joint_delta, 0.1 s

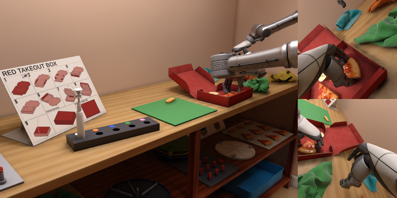R joints 109 96 -122 120 95 -29 8, 584 -406 1033, 0 0 -100, 84 54 0, 46, tips 12 8 133, 16 94 135, 7 47 80, -11 43 71. L joints 77 11 -86 102 35 -78 89, 537 -215 901, 0 0 -100, -91 42 -1, 56, tips 13 -14 134, 25 -89 136, 7 -84 135, -11 -80 131. Torso joints 724. Base. Camera 23 1378 1360, 54 -79 -30, -82 -57 0

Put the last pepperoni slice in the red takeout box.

R499500500500500501500499t500500500m500500500r500500500 L498500495498496505503499t500501500i500499500m500499500r500500500 B500500500
